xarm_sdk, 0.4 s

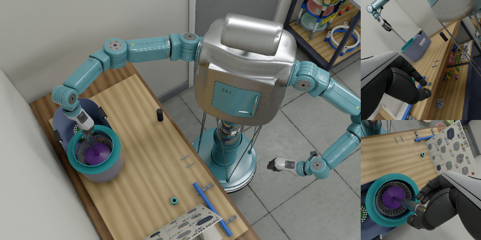R 457 -560 456, -7 -46 -88, 27 84 -46, 38, tips 15 20 124, 21 73 125, 4 73 125. L 300 241 208, 1 -34 -94, -7 94 -34, 2, tips 15 -34 124, 16 -59 125, 6 -44 74. Base. Camera 956 50 1775, -43 -16 -89, -31 95 -2
right.set_servo_cartesian([457.5, -560.0, 455.6, -152.3, 4.0, 164.4])
right.set_gripper_position(334)
right.move_thumb(14.8, 20.4, 124.4)
right.move_index(20.7, 73.1, 125.4)
right.move_middle(4.3, 73.2, 125.5)
left.set_servo_cartesian([299.7, 241.2, 208.1, -160.4, -0.5, -175.9])
left.set_gripper_position(18)
left.move_thumb(15.0, -34.3, 124.3)
left.move_index(15.7, -58.9, 125.3)
left.move_middle(6.2, -43.7, 74.1)
base.move(0.0, 0.0, 0.0)

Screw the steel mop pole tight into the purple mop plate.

right.set_servo_cartesian([457.6, -561.3, 455.6, -152.3, 4.0, 164.4])
right.set_gripper_position(192)
right.move_thumb(15.0, 26.0, 124.4)
right.move_index(20.7, 64.3, 125.6)
right.move_middle(4.3, 63.8, 125.5)
left.set_servo_cartesian([299.7, 241.3, 208.0, -160.4, -0.6, -175.9])
left.set_gripper_position(21)
left.move_thumb(15.3, -34.7, 124.2)
left.move_index(15.5, -59.3, 125.4)
left.move_middle(6.2, -43.6, 73.7)
